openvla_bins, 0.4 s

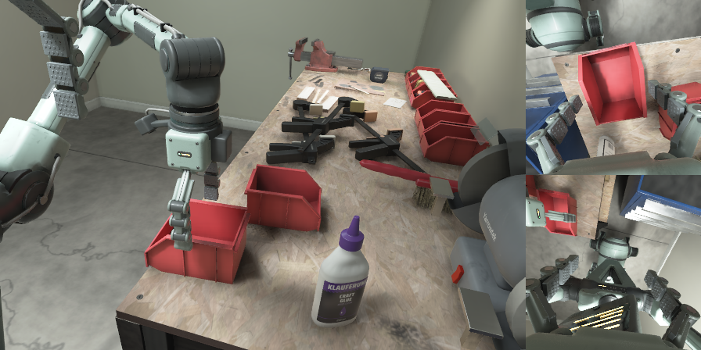R -187 -22 266, -6 86 50, -24 47 -85, 116. L -99 71 550, -6 86 50, 18 -48 86, 116. Camera 1317, 6 -86 -50

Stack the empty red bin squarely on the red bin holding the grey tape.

128 128 128 128 128 128 255 128 137 133 128 128 128 255
